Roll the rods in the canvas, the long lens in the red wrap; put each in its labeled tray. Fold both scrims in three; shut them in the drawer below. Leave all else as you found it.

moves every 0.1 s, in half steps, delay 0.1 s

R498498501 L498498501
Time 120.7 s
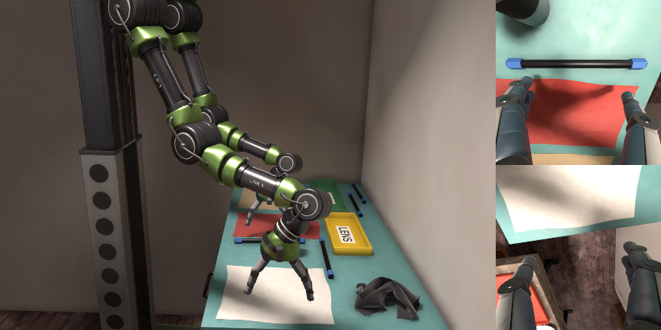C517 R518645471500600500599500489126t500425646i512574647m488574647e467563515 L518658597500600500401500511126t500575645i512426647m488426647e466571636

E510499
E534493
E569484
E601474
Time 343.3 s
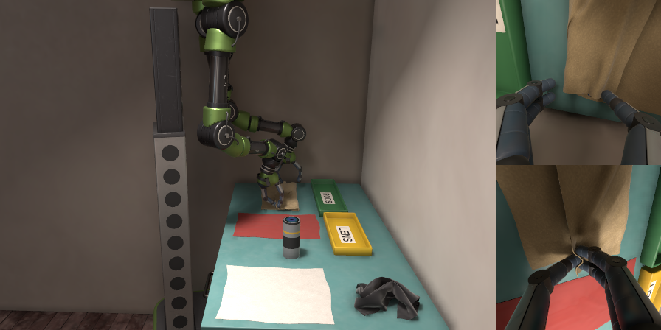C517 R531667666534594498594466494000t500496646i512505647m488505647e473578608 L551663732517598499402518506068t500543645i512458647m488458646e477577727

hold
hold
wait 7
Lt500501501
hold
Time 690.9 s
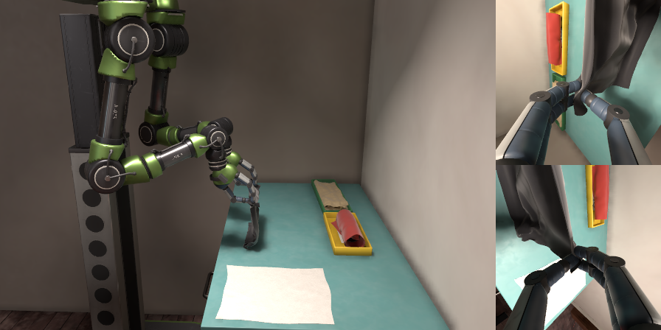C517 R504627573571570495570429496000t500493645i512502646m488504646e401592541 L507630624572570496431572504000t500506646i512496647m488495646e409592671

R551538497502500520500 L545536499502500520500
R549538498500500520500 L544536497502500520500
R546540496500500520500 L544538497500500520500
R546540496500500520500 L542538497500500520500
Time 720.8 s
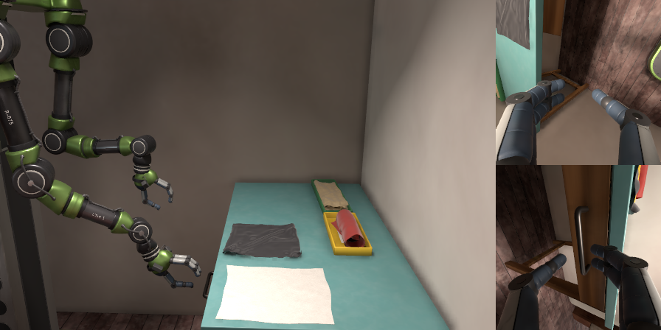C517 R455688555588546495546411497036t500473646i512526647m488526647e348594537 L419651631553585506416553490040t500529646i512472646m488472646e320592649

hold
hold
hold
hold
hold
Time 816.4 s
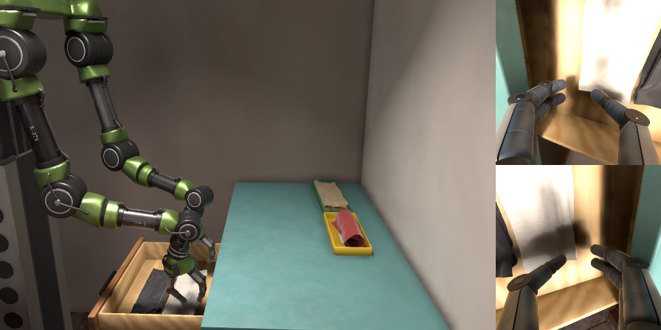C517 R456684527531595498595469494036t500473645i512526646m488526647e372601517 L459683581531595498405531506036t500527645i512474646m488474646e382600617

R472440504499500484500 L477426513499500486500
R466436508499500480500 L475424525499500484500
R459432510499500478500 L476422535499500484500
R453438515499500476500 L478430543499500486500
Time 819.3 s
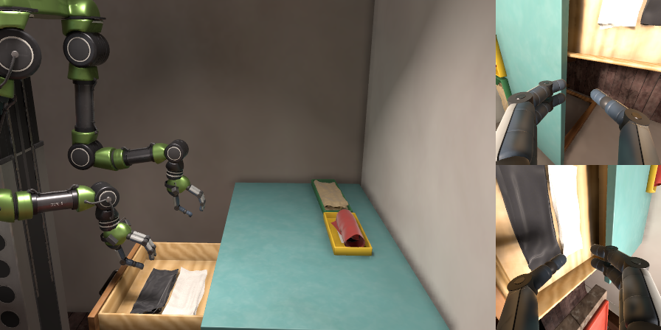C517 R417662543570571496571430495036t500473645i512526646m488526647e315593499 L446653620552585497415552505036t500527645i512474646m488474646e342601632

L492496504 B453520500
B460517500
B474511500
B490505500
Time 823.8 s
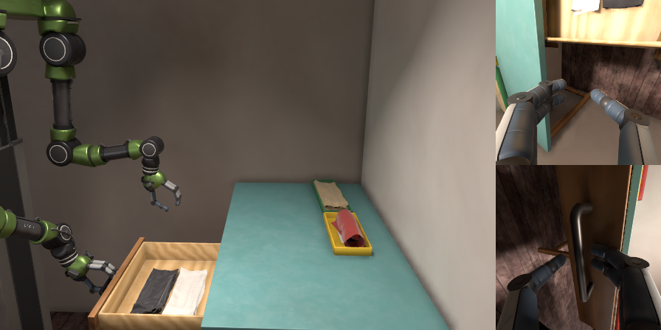C517 R386694559588547494547412497034t500474645i512525646m488525647e319597501 L426653630553585497415553505036t500527645i512474646m488474646e326601640

Ri500496500m500495500
R498500500t500504500i500496500m500495500
Ri500496500m500495500
Rt500504500i500496500m500495500
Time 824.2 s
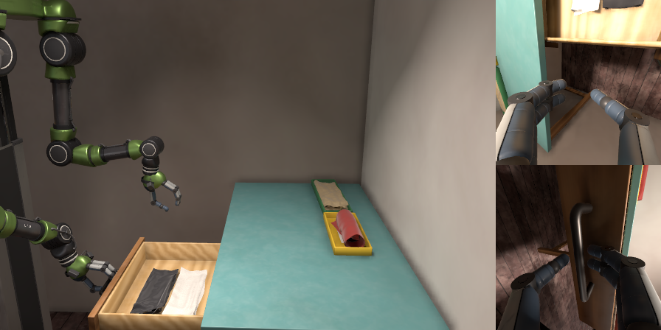C517 R386694559588547494547412497024t500479645i512520646m488519647e319597501 L426653630553585497415553505036t500527645i512474646m488474646e326601640

Rt500504500i500496500m500495500
Ri500496500m500495500
Rt500504500i500496500m500495500
Ri500496500m500495500
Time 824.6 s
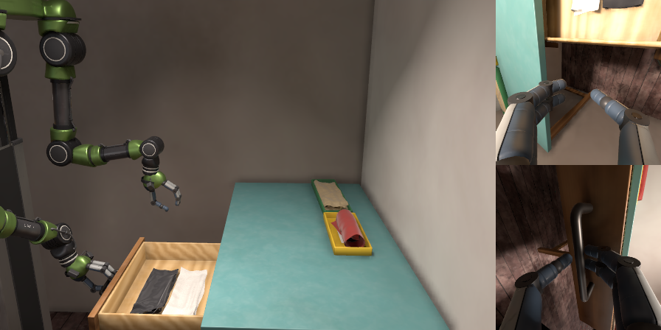C517 R386694559588547494547412497015t500483645i512516646m488513647e319597501 L426653630553585497415553505036t500527645i512474646m488474646e326601640

Rt500504500i500496500m500495500
Rt500504501i500496500m500495500
Ri500496500m500495500
Rt500504500i500496500m500495500
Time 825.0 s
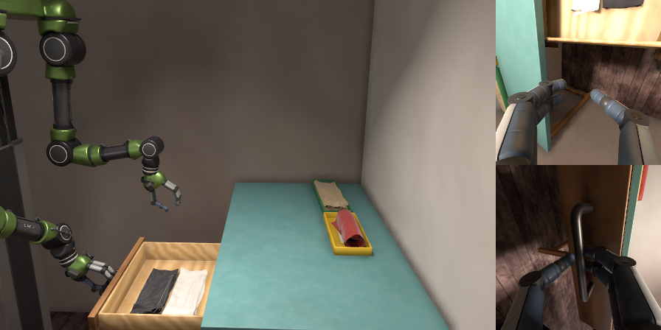C517 R386694559588547494547412497005t500487646i512511646m488508647e319597501 L426653630553585497415553505036t500527645i512474646m488474646e326601640

Rt500505500i500496500
Rt500505500i500495500
Rt500505500i500495500
Rt500502499i500499500m500497499
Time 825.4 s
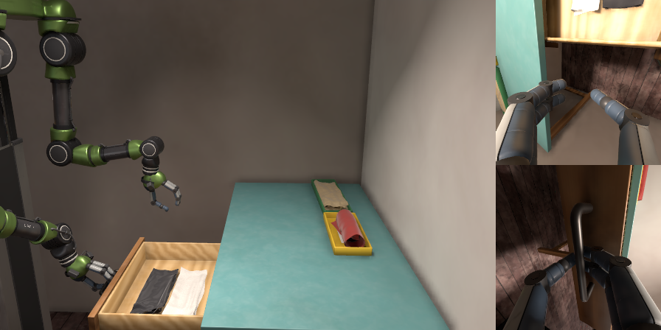C517 R386694559588547494547412497000t500493646i512506647m488505647e319597501 L426653630553585497415553505036t500527645i512474646m488474646e326601640

Rt500509495i500494497m500492496
Rt500516491i500488494m500484493
Rt500521488i500484492m500480490
hold
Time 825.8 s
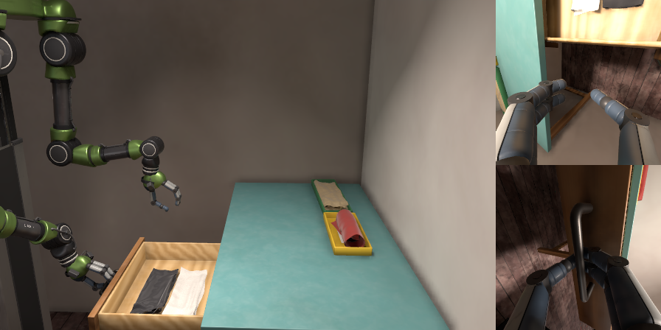C517 R386694559588547494547412497000t500497643i512503645m488502646e319597501 L426653630553585497415553505036t500527645i512474646m488474646e326601640

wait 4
R500498500500500498500
R502498500
R510498499
R516498499
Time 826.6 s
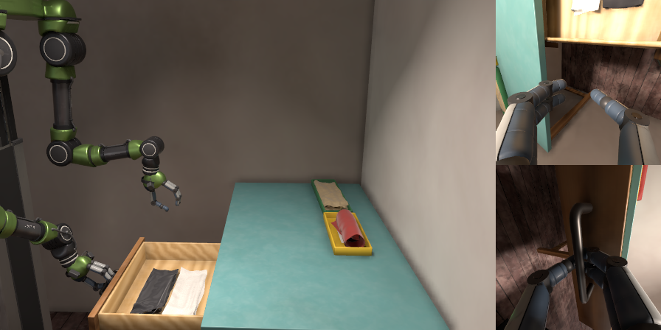C517 R387694559588547494547412497000t500498643i512502645m488500646e319597501 L426653630553585497415553505036t500527645i512474646m488474646e326601640

R524498501m500484491
R530498500502498500500
R538498500
R544498498t500517490
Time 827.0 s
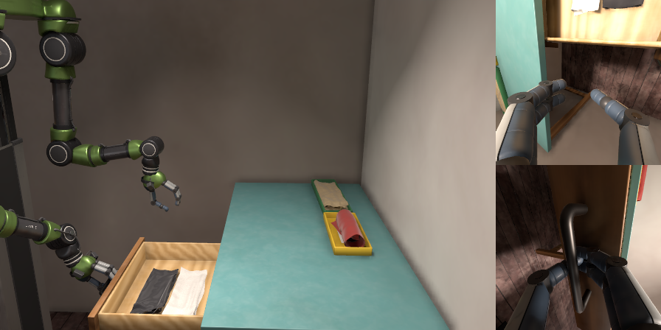C517 R391694559588547495547412497000t500498643i512502644m488500645e316597504 L426653630553585497415553505036t500527645i512474646m488474646e326601640

R552498497
R558498497
R562500497
R566500496
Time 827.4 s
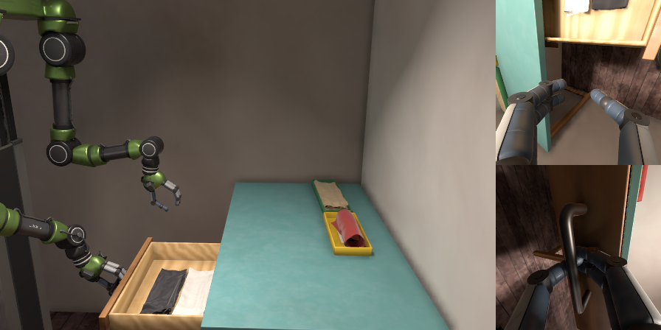C517 R400694558588547496547412497000t500498643i512502644m488500645e314598510 L426653630553585497415553505036t500527645i512474646m488474646e326601640

R570500496
R572500496
R574498496
R574498496
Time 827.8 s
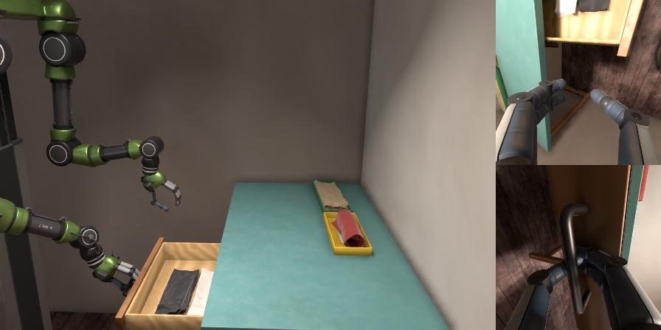C517 R412694558588547496547412497000t500498643i512502644m488500645e317600518 L426653630553585497415553505036t500527645i512474646m488474646e326601640

R574498496m500487492
R574498496m500485492
R572498496
R570498496
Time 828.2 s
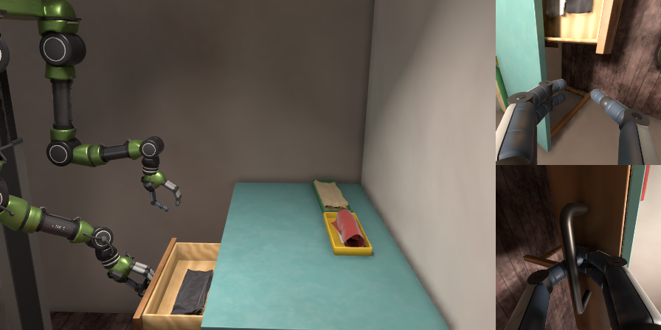C517 R424694557588547496547412497000t500498643i512501644m488500645e323601524 L426653630553585497415553505036t500527645i512474646m488474646e326601640

R568498496
R570498496
R572498496
R572498496
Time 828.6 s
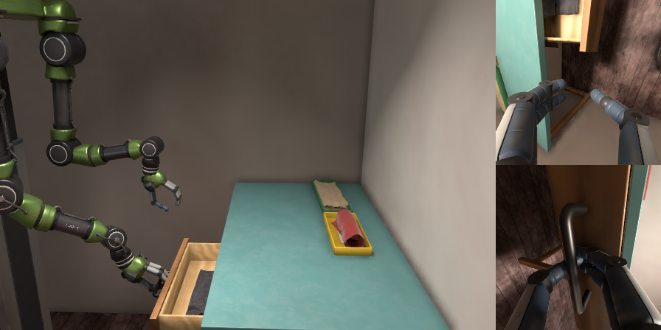C517 R436694556588547496547412497000t500498643i512501644m488500645e331602529 L426653630553585497415553505036t500527645i512474646m488474646e326601640

R572498496
R570498496
R566498496
R562498499
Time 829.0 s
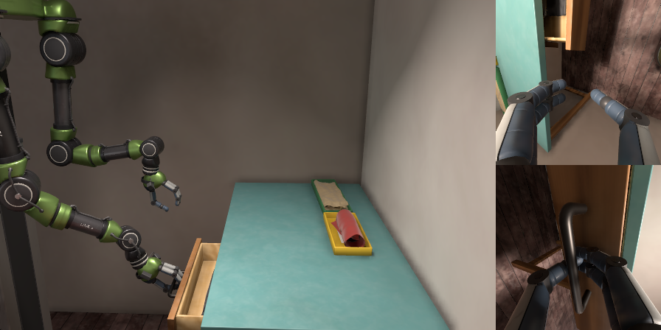C517 R448694556588547496547412497000t500498643i512501644m488500645e342601533 L426653630553585497415553505036t500527645i512474646m488474646e326601640

R556498499
R550498499
R542498498
R536498498
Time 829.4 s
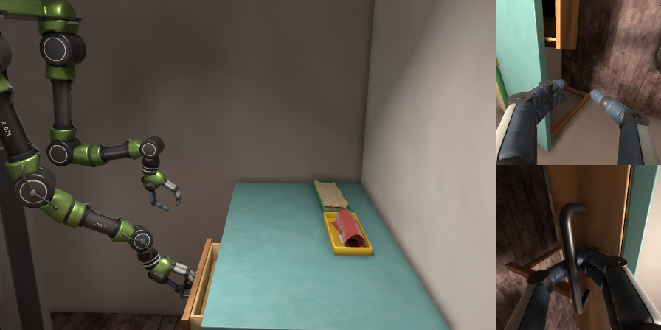C517 R457694555588547496547412497000t500498643i512501644m488499645e350600535 L426653630553585497415553505036t500527645i512474646m488474646e326601640

R532498498
R528498500
R522498501
R514498501
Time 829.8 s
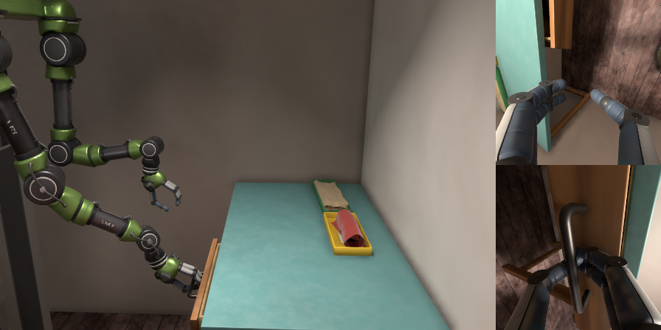C517 R462694555588547495547412497000t500498643i512501644m488499645e356598537 L426653630553585497415553505036t500527645i512474646m488474646e326601640

hold
hold
hold
R500500502
R504500502
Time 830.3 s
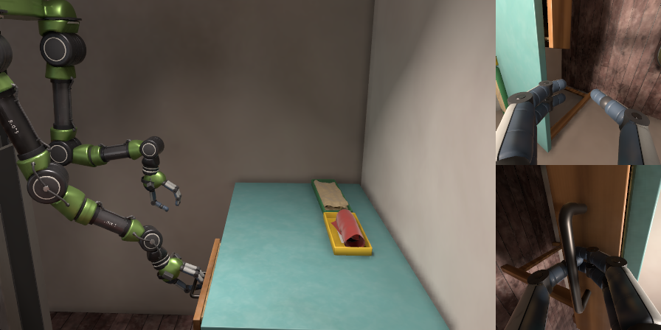C517 R463694555588547495547412497000t500498643i512501644m488500645e357598537 L426653630553585497415553505036t500527645i512474646m488474646e326601640

R508500502
R512498499
R514498499
R514498499
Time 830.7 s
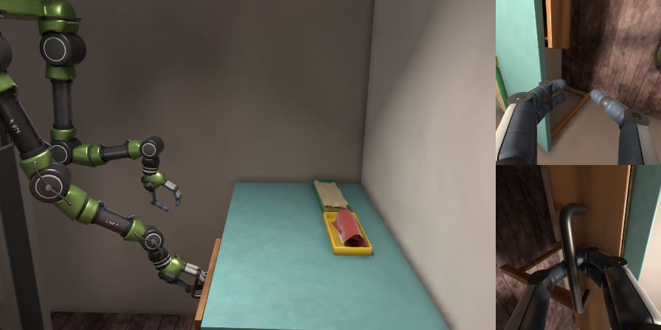C517 R464694555588547495547412497000t500498643i512501644m488499645e360597537 L426653630553585497415553505036t500527645i512474646m488474646e326601640

R512498501
R512498501
R512498501
R512498499
